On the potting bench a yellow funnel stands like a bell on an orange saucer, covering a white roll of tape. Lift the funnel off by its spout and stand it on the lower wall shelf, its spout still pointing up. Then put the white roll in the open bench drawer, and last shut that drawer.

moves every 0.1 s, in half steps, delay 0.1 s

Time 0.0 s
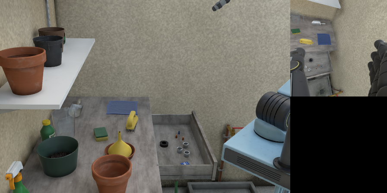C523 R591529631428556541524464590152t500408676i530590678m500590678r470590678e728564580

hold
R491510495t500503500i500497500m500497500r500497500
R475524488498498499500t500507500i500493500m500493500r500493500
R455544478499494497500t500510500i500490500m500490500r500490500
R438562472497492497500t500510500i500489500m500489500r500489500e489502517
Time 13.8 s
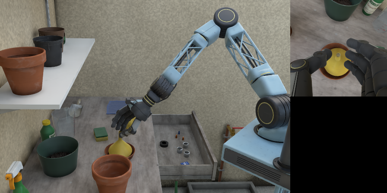C523 R475672541434574487463484591030t500472676i530526678m500526678r470526678e597557610

R501520503e495522513
Re498508506
hold
hold
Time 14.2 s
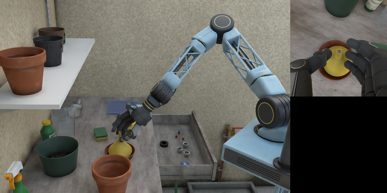C523 R475678542434574487463484592030t500472676i530526678m500526678r470526678e596564614

Rt500502500i500499500m500498500r500499500
Rt500505500i500496500m500495500r500496500
R500500500m500495500
Rt500505500i500496500m500495500r500496500
Rt500505500i500495500m500495500r500495500
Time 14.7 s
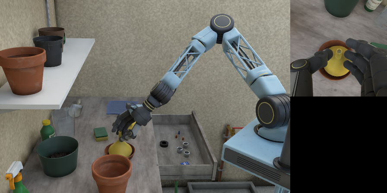C523 R475677542434574487463484592022t500476676i530523678m500522678r470523678e596564614

Rt500505500m500495500
Rt500505500i500495500m500495500r500496500
Rt500505500i500495500m500494500r500495500
Rt500500499m500499500
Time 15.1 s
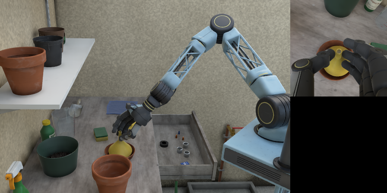C523 R475678542434574487463484592014t500480676i530518678m500518679r470519678e596564614

Rt500499499i500495500m500500499r500495500
Rt500504499i500500499m500496499r500500499
Rt500508498i500499499m500494498r500499499
Rt500512497i500498499m500493498r500498499
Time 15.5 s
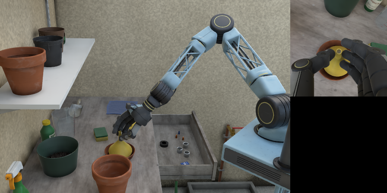C523 R475678542434574487463484592014t500480676i530514678m500517679r470514678e596564614

Rt500511496m500492497
Rm500491497
Rt500508497m500489497
Ri500499499
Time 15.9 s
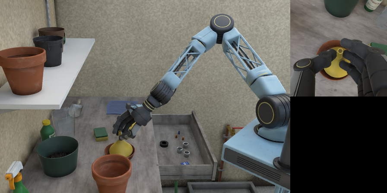C523 R475677542434574487463483592011t500484675i530512677m500519679r470512677e596564614

hold
hold
R500484500
R500466500
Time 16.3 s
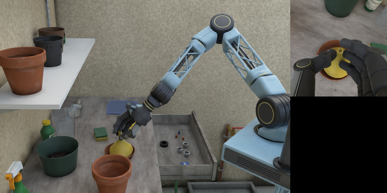C523 R475677542434574487463483591011t500484675i530511676m500519679r470512677e596564614

R501440498
R501422498m500487496r500499500e535418449
R499402497e547430460
R499392497e555440468
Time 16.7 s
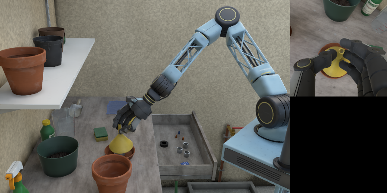C523 R475667542434574487463483592011t500484675i530511676m500519680r470512677e600552607

R499388497497498501500e557440462
R499386491496498500500e555450470
R499386487494498500500e550476493
R495388490494500500500e543502517
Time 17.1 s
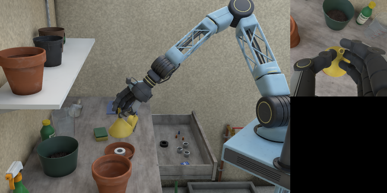C523 R475641541434574485463485592011t500484675i530511676m500519680r470511677e614539599

R496388488492500499500e535516526
R497388486492500499500e529518526
R497386486494498500500e522514521
R496388488493498502500e514512518
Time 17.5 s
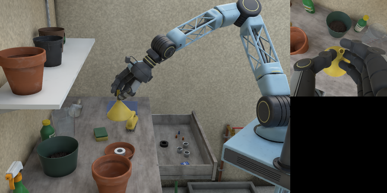C523 R475621538435573482463489592011t500484675i530511676m500519680r470511677e619541603

R496388488493498502500e508510512
R497388486494500500500e503506508
R497388486494500500500e497502501
R495388485494498500500t500506498m500487495e494498498
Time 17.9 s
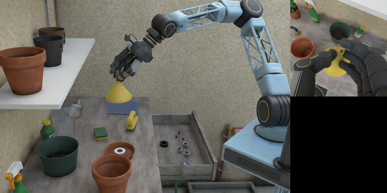C523 R474598536435572479462493592011t500484675i530511676m500519680r470511677e622543605

R491390486494498500500e486496492
R480390486494500500500e475494486
R458402486494500500500e454494480
R435418486496500500500e431496473
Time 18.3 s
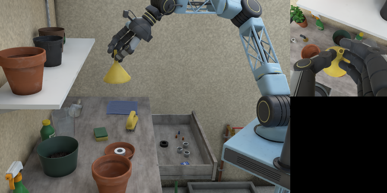C523 R472575533435572475462497592011t500484676i530511676m500518680r470511677e619542603

R409444486496500500500e413500469
R395468489e402508464
R388490491e400516464
R387504493e400522464
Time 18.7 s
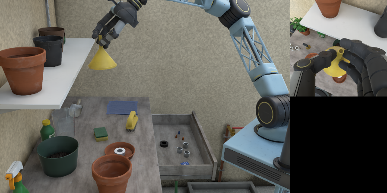C523 R456562530436571472461500592011t500484676i530511676m500518680r470511677e601542597

R384508494e401526462
R386510495e400532459
R388510495e402536454
R393512495e406538449
